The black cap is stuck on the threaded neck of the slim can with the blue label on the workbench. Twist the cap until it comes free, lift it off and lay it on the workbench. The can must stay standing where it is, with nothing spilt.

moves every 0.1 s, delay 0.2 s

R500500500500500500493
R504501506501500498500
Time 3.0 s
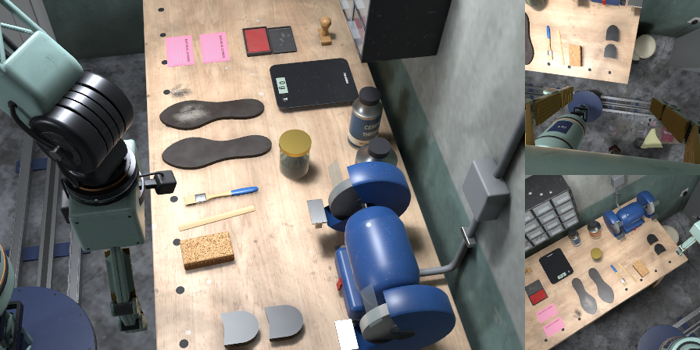C552 R452714363500600500514500401176e363563404

R511504516502501495480
R520506527502502491500
R527508536503503488482
R530509542504503487500
R531510544504503486482
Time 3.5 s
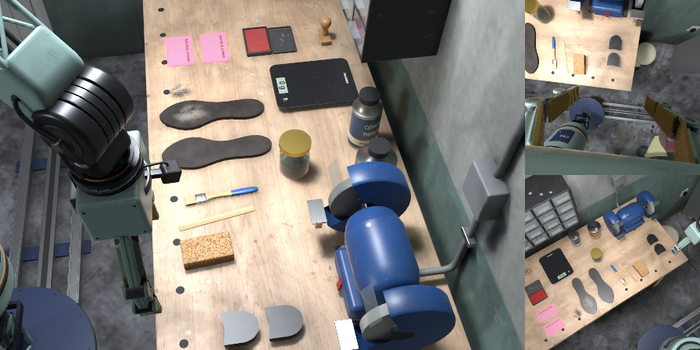C552 R459716374510599503512501401147e362562407

R531510544504503487500
R531509544504503487482
R532509543504503487500
R531509543504503488482
R531509543503503488500
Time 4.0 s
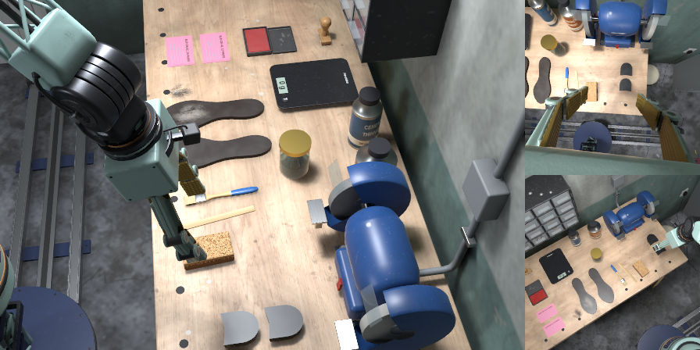C552 R475722397530595506507504400115e364562413

R531510544502503489483
R531509544502503489500
R531508544502503490483
R532508544501504490500
R532508545500504491482
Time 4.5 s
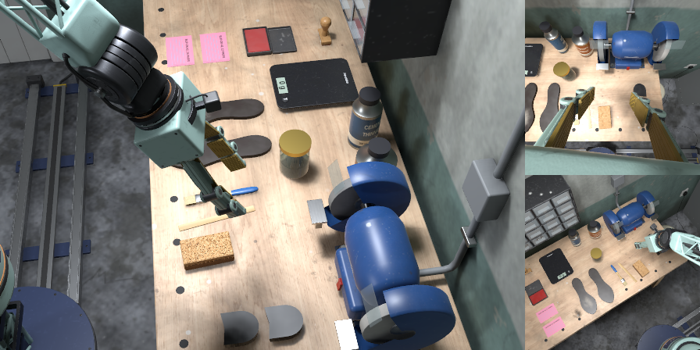C552 R490727419546589506501506400080e372565420

R531507545499503491500
R531504543498503492500
R532501544498504492487
R533502546498504492500
R533505546497505492483
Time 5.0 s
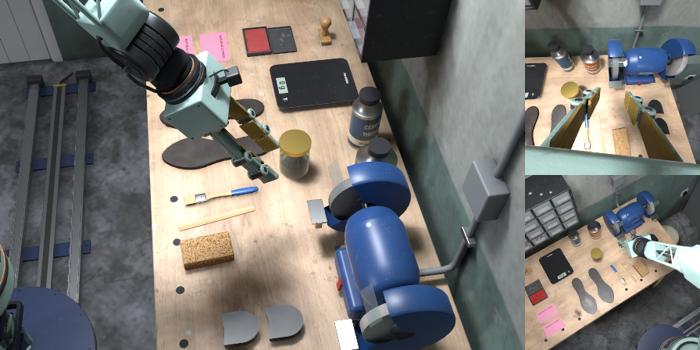C552 R505733441558582500494504400054e385570433

R534506546497505491500
R532507545496505491493
R533507544496506491500
R533508545496506491500
R532509544496507491500
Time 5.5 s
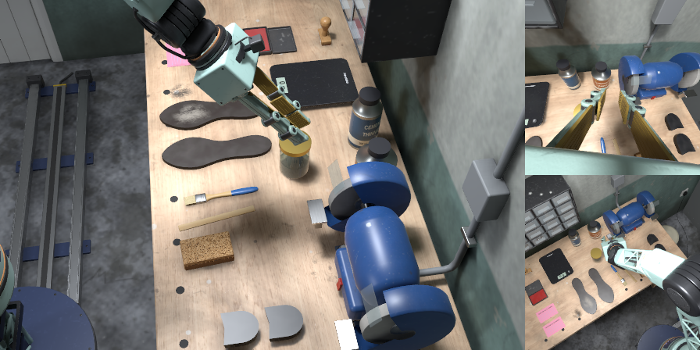C552 R522738467568572487483498401034e399579452

R531509544496508490500
R532510544496508490500
R532510544496509490500
R532510544496510489500
R532510545496510489500
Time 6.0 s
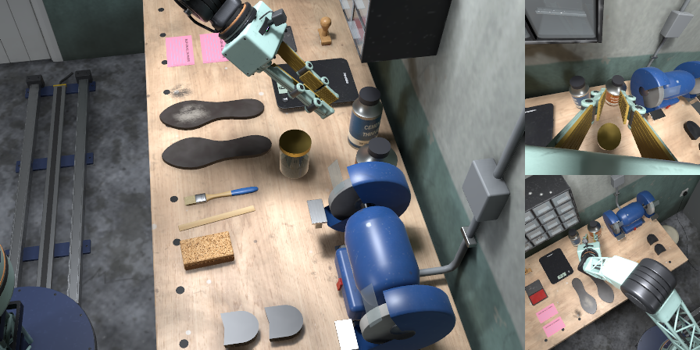C552 R536742487573562473469496405034e412595476

R531509544497511489500
R529509540498511489500
R523508533499509490500
R516505522499505493500
R507501510499502495500
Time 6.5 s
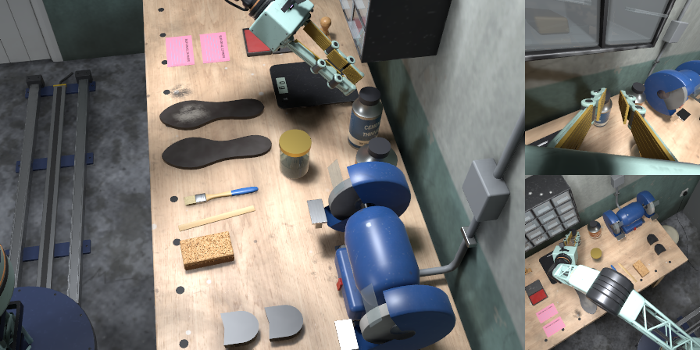C552 R551747508575550456450498413034e422618499

hold
R500500500
hold
R503501499
R509501496
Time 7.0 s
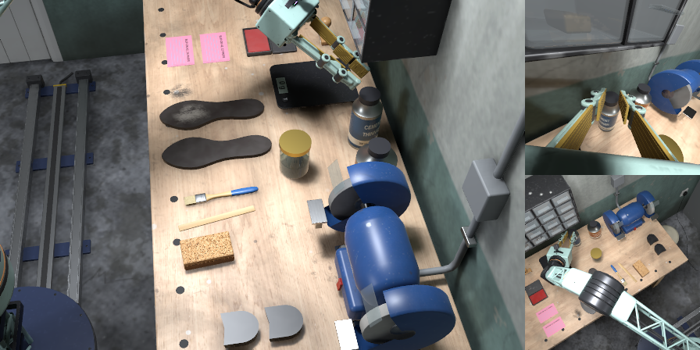C552 R552748511576547454448500414034e424622502

R516504493
R520509491
R518511492
R509511496501499500500
R502509499501499501500
